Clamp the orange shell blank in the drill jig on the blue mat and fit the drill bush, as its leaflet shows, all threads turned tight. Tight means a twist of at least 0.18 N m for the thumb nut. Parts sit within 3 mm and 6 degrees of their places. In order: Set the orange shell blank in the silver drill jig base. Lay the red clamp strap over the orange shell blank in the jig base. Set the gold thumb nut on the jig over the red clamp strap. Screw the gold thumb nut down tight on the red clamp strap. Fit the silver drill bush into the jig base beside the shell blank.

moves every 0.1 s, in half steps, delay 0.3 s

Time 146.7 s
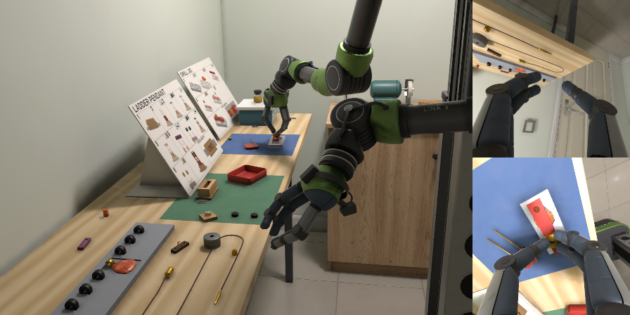C519 R529623687500600501585501447008t500489643i512512646m488515646e574562598 L512601444429570498514510401032t500525645i512476647m488476646e625537430

hold
hold
hold
hold
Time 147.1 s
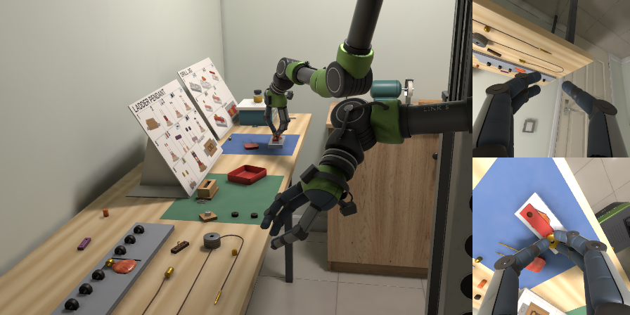C519 R529623687500600501569501427008t500489643i512512646m488515646e574563595 L512601444429570498514510401032t500525645i512476647m488476646e625537430

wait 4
R498518496t500520490m500479491
R498508496t500511495i500489495m500487495
R498504498t500498501i500501499m500499499
R498502498t500491502i500507500m500504500
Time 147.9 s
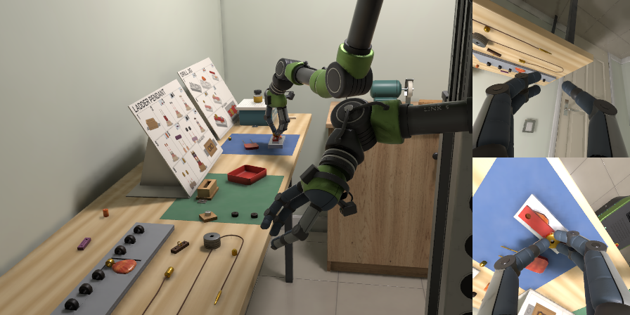C519 R529623687500600501565501424008t500489643i512512646m488515646e574563595 L512601444429570498513510401032t500525645i512476647m488476646e625537430

Rt500490503i500507501m500505500
R498500496t500488503i500507501
R500496498t500493502i500503501m500503501
R500492498t500499500i500501500m500501500
